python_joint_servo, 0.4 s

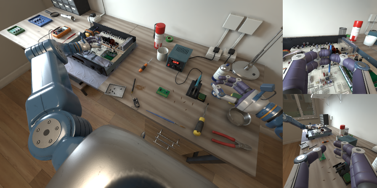R joints 149 24 127 -89 58 107, 517 -79 240, 41 90 -17, 91 -41 0, 19, tips 0 -18 145, 12 17 147, -12 18 147. L joints 99 61 41 -97 70 144, 619 666 102, 94 -29 -19, -29 -96 0, 0, tips 0 9 130, 12 -7 130, -12 -7 131. Torso joints 621. Camera 135 35 607, 44 27 -86, 52 -86 -1
right.servo_j([2.598, 0.426, 2.214, -1.552, 1.011, 1.872])
right.gripper.move(0.019)
right.move_thumb(0.000, -0.018, 0.145)
right.move_index(0.012, 0.017, 0.147)
right.move_middle(-0.012, 0.018, 0.147)
left.servo_j([1.732, 1.067, 0.720, -1.697, 1.216, 2.517])
left.gripper.move(0.000)
left.move_thumb(0.000, 0.009, 0.130)
left.move_index(0.012, -0.007, 0.130)
left.move_middle(-0.012, -0.007, 0.131)
torso.move(0.621)

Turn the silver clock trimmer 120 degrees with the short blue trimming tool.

right.servo_j([2.597, 0.421, 2.213, -1.549, 1.013, 1.873])
right.move_thumb(0.000, -0.019, 0.145)
right.move_index(0.012, 0.018, 0.146)
right.move_middle(-0.012, 0.018, 0.146)
left.servo_j([1.719, 1.064, 0.717, -1.685, 1.221, 2.514])
left.move_thumb(0.000, 0.003, 0.126)
left.move_index(0.012, 0.000, 0.125)
left.move_middle(-0.012, -0.001, 0.127)
